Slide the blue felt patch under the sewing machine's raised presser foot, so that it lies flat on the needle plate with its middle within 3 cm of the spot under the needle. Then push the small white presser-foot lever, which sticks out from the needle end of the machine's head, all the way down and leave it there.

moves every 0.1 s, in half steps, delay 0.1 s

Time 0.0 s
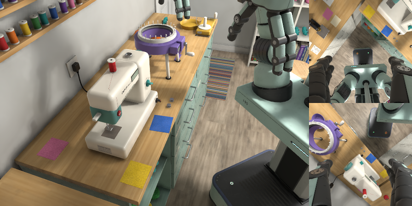C541 R513586490500600500542500409152t500408677i515590678m485590678e593544517 L562579392500600500458500591153t500592677i515409678m485409678e643542374

hold
L494512506503498501500t500496500i500504500m500504500
L482530513506496501500t500493500i500508500m500508500
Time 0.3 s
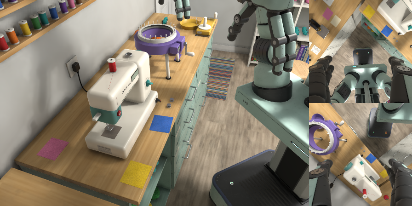C541 R513586490500600500542500409152t500408677i515590678m485590678e593544517 L561579392500600500458500591153t500592677i515409678m485409678e643542374

L467552523509494499500t500490500i500510500m500510500
L454572533512492500500t500490500i500510500m500510500
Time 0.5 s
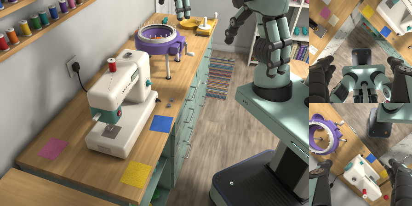C541 R513586490500600500542500409152t500408677i515590678m485590678e593544517 L559583394500600503456498590149t500586677i515416678m485416678e642542374

L448584537514490501500t500491500i500510500m500510500
L447588540515490502500t500493500i500510500m500510500
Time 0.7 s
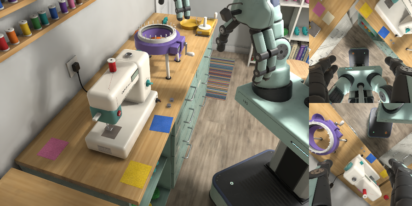C541 R513586490500600500542500409152t500408677i515590678m485590678e593544517 L552594399501600508453493588133t500578677i515424678m485424678e637543374

L447588540517490504500t500494500i500511500m500511500
L447590540518490506500t500494500i500511500m500511500
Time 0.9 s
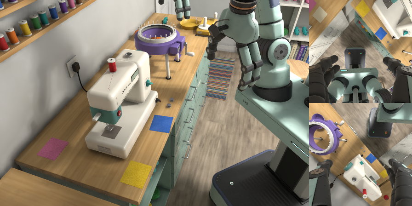C541 R513586490500600500542500409152t500408677i515590678m485590678e593544517 L548601402500599512450489586125t500575677i515428678m485428678e635544374

L447590540518490506500t500493500i500511500m500511500
L450590540518490506500t500493500i500511500m500511500
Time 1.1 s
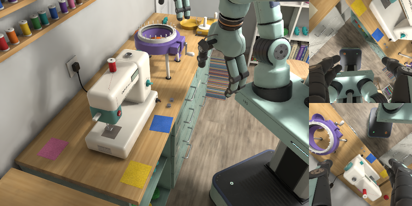C541 R513586490500600500542500409152t500408677i515590678m485590678e593544517 L542611406498598518447483583114t500572677i515435678m485435678e631545374

L451592539518490506500t500492500i500511500m500511500
L451592539518492506500t500492500i500504500m500504500
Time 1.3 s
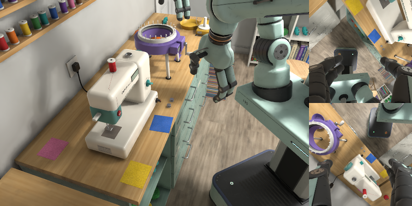C541 R513586490500600500542500409152t500408677i515590678m485590678e593544517 L536623412496597526444476579101t500566677i515443678m485443678e625548374

L454592540518492506500t500491500i500505500m500504500
L454594540519492507500t500491500m500503500
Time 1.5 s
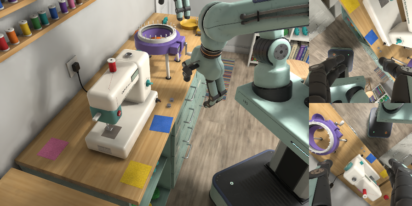C541 R513586490500600500542500409152t500408677i515590678m485590678e593544517 L532631415494595530443472577095t500562677i515445678m485445678e623550374

L457594541520494509500t500502500i500501500m500501500
L460596541521494508500t500496500i500506500m500507500
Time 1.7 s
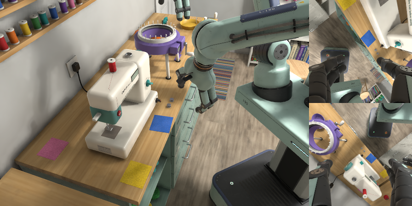C541 R513586490500600500542500409152t500408677i515590678m485590678e593544517 L526643421491592538441464573088t500557677i515447678m485447678e615554374

L460596541521494508500t500501500i500501500m500501500
L460596541520496509500t500496500
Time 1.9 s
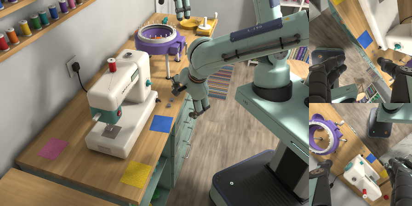C541 R513586490500600500542500409152t500408677i515590678m485590678e593544517 L521653426488589544440458568085t500557677i515450678m485450678e609558372

L462596537518496510500t500496500e445552475
L465594535517496508500
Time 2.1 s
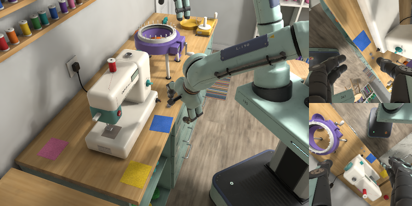C541 R513586490500600500542500409152t500408677i515590678m485590678e593544517 L518661429486586548441453566085t500557677i515449678m485449678e606561372

L469590530516496507500i500503500m500503500
L473588528514496508500t500490499i500509499m500509499
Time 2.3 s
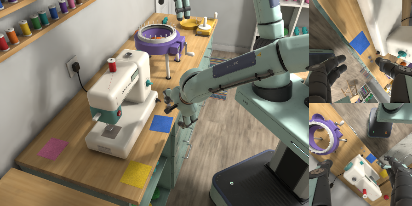C541 R513586490500600500542500409152t500408677i515590678m485590678e593544517 L514673434483582554441447561082t500554677i515449678m485449678e597571368

L477586524510496508500t500500499i500499500m500499500
L482584516508498505500m500497500
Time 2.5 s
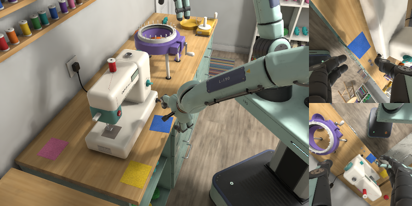C541 R513586490500600500542500409152t500408677i515590678m485590678e593544517 L512680436480580557441444559073t500549677i515454678m485453678e594574367

L486574511505498504500
L489562509t500502500
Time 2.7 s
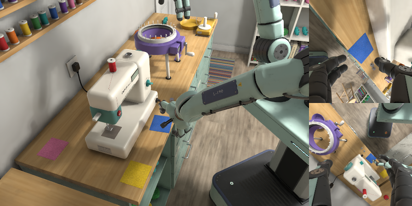C541 R513586490500600500542500409152t500408677i515590678m485590678e593544517 L510689438479579558442442557080t500552676i515450678m485450678e590580366

L493540507502500503500
hold
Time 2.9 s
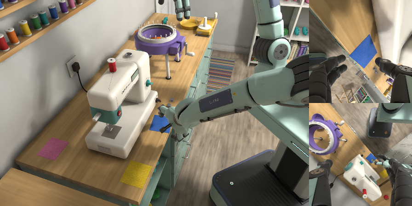C541 R513586490500600500542500409152t500408677i515590678m485590678e593544517 L509695439478578559442441556082t500553676i515449678m485449678e587585365

hold
hold
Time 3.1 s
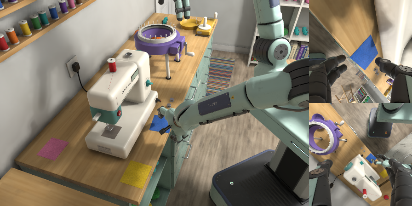C541 R513586490500600500542500409152t500408677i515590678m485590678e593544517 L508696439478577559443441556082t500553676i515449678m485449678e586587365

L500502500
L500514500
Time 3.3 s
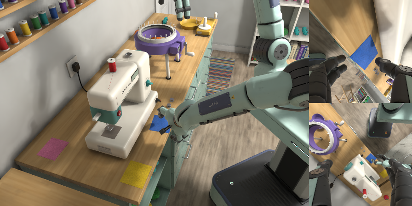C541 R513586490500600500542500409152t500408677i515590678m485590678e593544517 L508696439478577559443440556082t500553676i515449678m485449678e586587365

L501524497
L501530497
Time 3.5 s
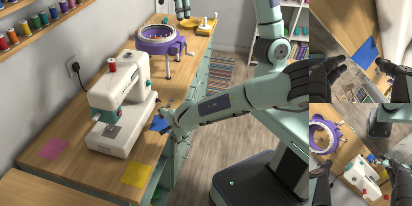C541 R513586490500600500542500409152t500408677i515590678m485590678e593544517 L508698439478577559443441556082t500553676i515449678m485449678e585588365

L502532499
L500528500
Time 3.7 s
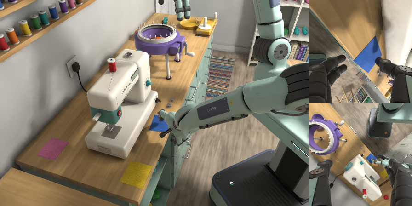C541 R513586490500600500542500409152t500408677i515590678m485590678e593544517 L508701438478577559442441556082t500553676i515449678m485449678e584590364

L500522500
L500518500
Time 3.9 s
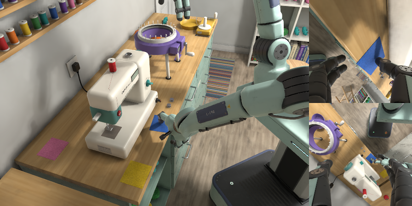C541 R513586490500600500542500409152t500408677i515590678m485590678e593544517 L508705439478577559443440556082t500553676i515449678m485449678e583593364

L502514499
L508510490
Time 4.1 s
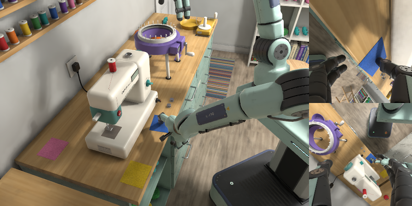C541 R513586490500600500542500409152t500408677i515590678m485590678e593544517 L508705439478577560443440556083t500554676i515449678m485449678e582594363

L514510480t500498501
L520506471t500495501e511498472
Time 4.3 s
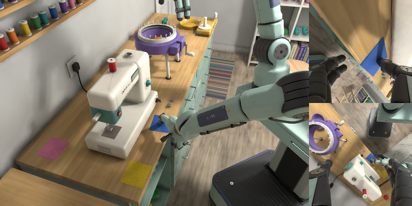C541 R513586490500600500542500409152t500408677i515590678m485590678e593544517 L509706437477577560443440556086t500557676i515449678m485449678e583594362

L524506466t500493501
L522506470t500492500
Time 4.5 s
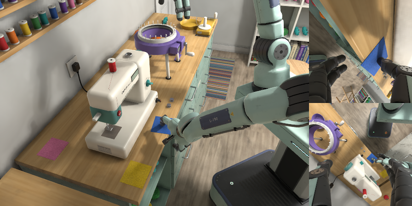C541 R513586490500600500542500409152t500408677i515590678m485590678e593544517 L511706434477577560443440556087t500558677i515449678m485449678e584594359

L515506479t500491500
L509506488t500489500
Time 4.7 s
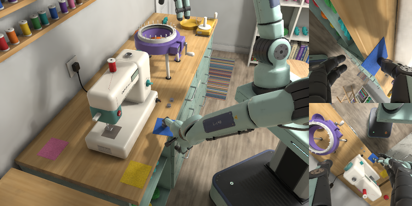C541 R513586490500600500542500409152t500408677i515590678m485590678e593544517 L513706432477577560443439556087t500558677i515449678m485449678e585593356

Lt500489500
Lt500488500
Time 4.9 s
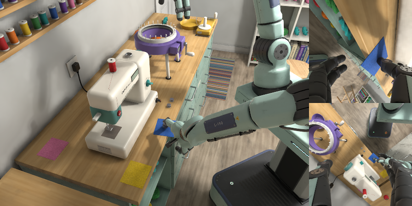C541 R513586490500600500542500409152t500408677i515590678m485590678e593544517 L514706431477577560443439556087t500558677i515449678m485449678e586593355

L502506496t500487500
L502504496499498498500t500496500i500502500m500502500
L504498495501494502500t500499500i500505500m500505500
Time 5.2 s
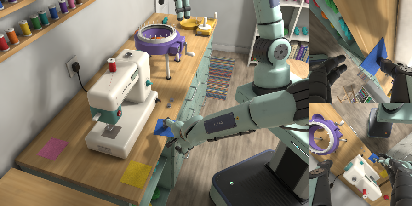C541 R513586490500600500542500409152t500408677i515590678m485590678e593544517 L513706431477577560443439556085t500556677i515449678m485449678e586593355

L505488497504490507500t500501500i500508500m500509500
L506476501507488512500i500511500m500511500
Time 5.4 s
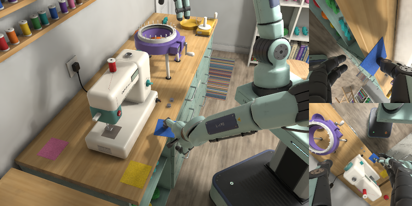C541 R513586490500600500542500409152t500408677i515590678m485590678e593544517 L514705431474576560443438554083t500556677i515451678m485452678e587593354

L505472509507484515500i500512500m500512500
L505478511508482516500i500512500m500512500
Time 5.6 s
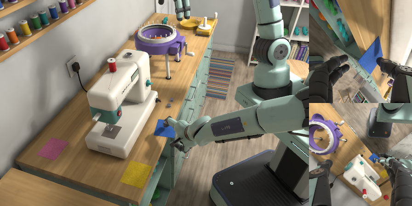C541 R513586490500600500542500409152t500408677i515590678m485590678e593544517 L514702431467573561443434549077t500557677i515458678m485458678e589593349

L505486511508482516500i500512500m500512500
L504494507508480516500i500512500m500512500
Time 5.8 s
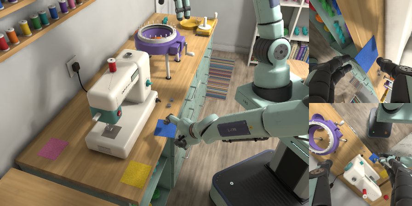C541 R513586490500600500542500409152t500408677i515590678m485590678e593544517 L514700433457568560445428542068t500557677i515466678m485467678e591595342

L504498507509480518500i500512500m500511500
L504502507509482518500i500512500m500511500
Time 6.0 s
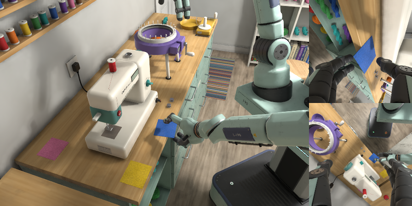C541 R513586490500600500542500409152t500408677i515590678m485590678e593544517 L514700433451565558446425537063t500557677i515472678m485472678e592597340

L503502505508482521500t500497499i500502499m500501499
L504502507508482521500t500488499i500505498m500505498
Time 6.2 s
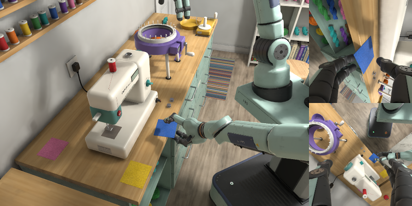C541 R513586490500600500542500409152t500408677i515590678m485590678e593544517 L515700434441558556450419530055t500557677i515479678m485479678e592609331

L504502507508482521500t500498500i500503500m500503500
L504504507507482519500t500498500
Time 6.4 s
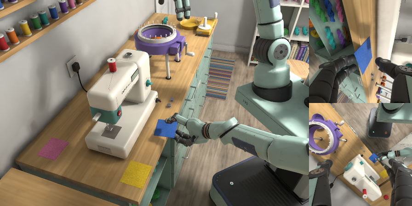C541 R513586490500600500542500409152t500408677i515590678m485590678e593544517 L515700435435553554453416526049t500551676i515479677m485479677e592614329

L503504505507484519500t500498500i500503501m500503501
L503504505506484522500t500492500i500502500
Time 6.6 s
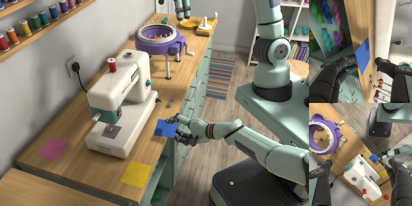C541 R513586490500600500542500409152t500408677i515590678m485590678e593544517 L515700435427546550458411520047t500551676i515482678m485482678e592627326

L501504506506482522500t500489500
L502506508506482522500t500489500
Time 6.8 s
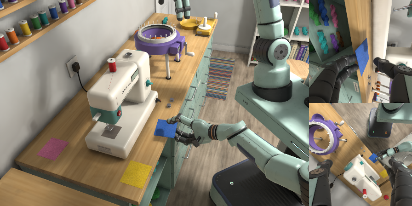C541 R513586490500600500542500409152t500408677i515590678m485590678e593544517 L515700436420539546464408516040t500545677i515483678m485483678e592637325

L504506507506484522500t500489500
L503504505506484522500t500489500e502588511
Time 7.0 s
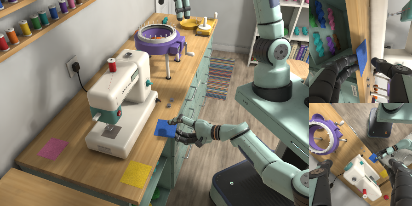C541 R513586490500600500542500409152t500408677i515590678m485590678e593544517 L515700437415531542471405512033t500538677i515483678m485483678e592647326

L502504503506484522500t500488500
L503506505506484522500t500488500
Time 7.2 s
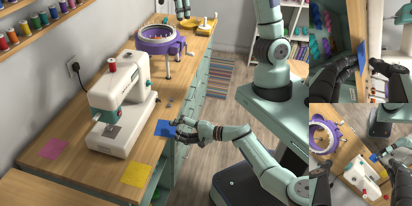C541 R513586490500600500542500409152t500408677i515590678m485590678e593544517 L515700437410523538478403508026t500531677i515483678m485483678e592656328

L502506503506484522500t500488500
L502504503506484522500t500496499i500504499m500504499
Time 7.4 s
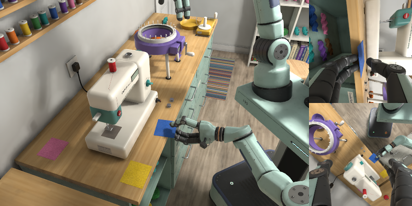C541 R513586490500600500542500409152t500408677i515590678m485590678e593544517 L516701437407515533485401504019t500524677i515483678m485483678e594666330

L500504504504486518500t500490495i500510496m500510496
L499504503503492512500t500498500i500499500m500499500
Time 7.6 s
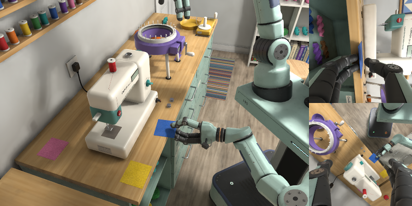C541 R513586490500600500542500409152t500408677i515590678m485590678e593544517 L516701437404508528492400502012t500521675i515486677m485487677e595674333

Lt500499500i500499500m500499500
Lt500495499i500503499m500502499
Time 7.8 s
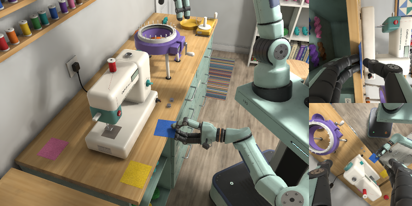C541 R513586490500600500542500409152t500408677i515590678m485590678e593544517 L515701438404506527494400501011t500519675i515486677m485486677e595676333

Lt500502501i500497501m500497501
Lt500499501i500498501m500498501
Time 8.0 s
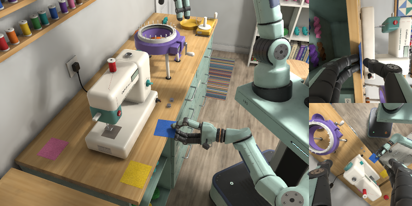C541 R513586490500600500542500409152t500408677i515590678m485590678e593544517 L516701437404506527494400501007t500517674i515488676m485488676e595676333

L501500497t500500502i500500502m500501502
L499500494i500503501
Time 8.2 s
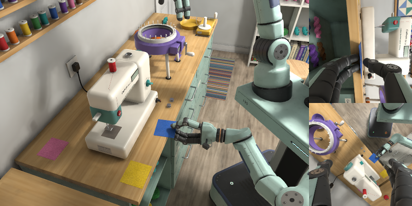C541 R513586490500600500542500409152t500408677i515590678m485590678e593544517 L515701437404506527494400501011t500518676i515485677m485485677e595676333

Lt500497500i500504500m500504500
Lt500496501i500505500m500505500
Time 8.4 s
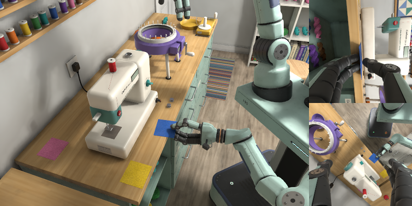C541 R513586490500600500542500409152t500408677i515590678m485590678e593544517 L515701437404506527494400501006t500516676i515488678m485488678e595675333

Li500505500m500505500
Lt500496500i500505500
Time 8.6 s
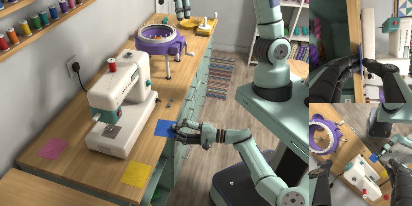C541 R513586490500600500542500409152t500408677i515590678m485590678e593544517 L515701437404506527494400501002t500514677i515490678m485490678e595675333

Lt500494500i500503500m500503500
L502496499t500492496i500505497m500506497
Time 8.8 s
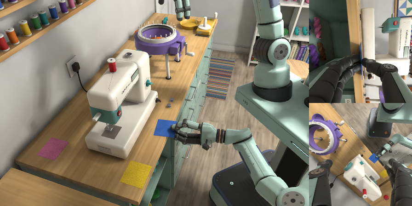C541 R513586490500600500542500409152t500408677i515590678m485590678e593544517 L515701437404506527494400502000t500513677i515492679m485492679e595675333

L500480496t500485492i500511494m500512494
L494462487t500479488i500517491m500518491
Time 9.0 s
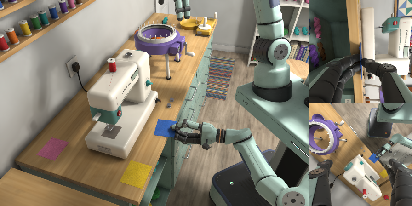C541 R513586490500600500542500409152t500408677i515590678m485590678e593544517 L515701437404506527494400502000t500511677i515492678m485492678e595675333

L482444474499498498500m500516492e496454479
L468434459499494498500t500480490m500516492e497440472
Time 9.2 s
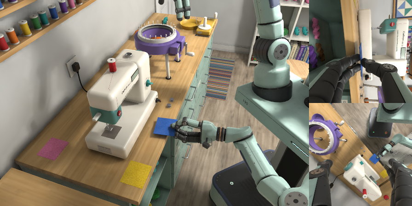C541 R513586490500600500542500409152t500408677i515590678m485590678e593544517 L514696435404506527494400502000t500511676i515493677m485493678e595673331

L457434449499492498500e499438472
L451442443501492497500e504440472
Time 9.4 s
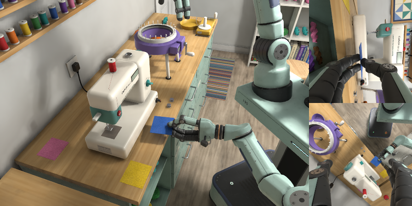C541 R513586490500600500542500409152t500408677i515590678m485590678e593544517 L509687428403507524493400502000t500511676i515493677m485493677e595663327

L444452443501492497500e503442477
L437462447499492498500e499446484
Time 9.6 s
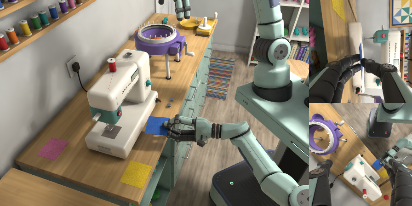C541 R513586490500600500542500409152t500408677i515590678m485590678e593544517 L503682422403508521492400501000t500511676i515493677m485493677e595657324

L432478457498496497500
L428490467500498496500
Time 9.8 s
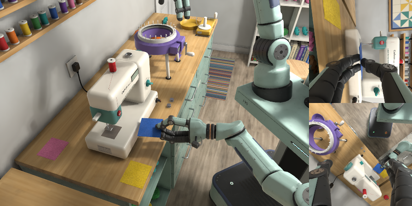C541 R513586490500600500542500409152t500408677i515590678m485590678e593544517 L498679418402509519491400502000t500511676i515493677m485493677e595654324

L429500473500500496500
L436504480500502496500
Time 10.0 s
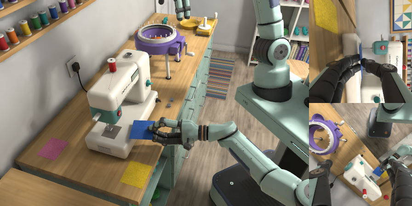C541 R513586490500600500542500409152t500408677i515590678m485590678e593544517 L490679415402511519490401502000t500511676i515493677m485493677e594650324

L453506492
L468510501
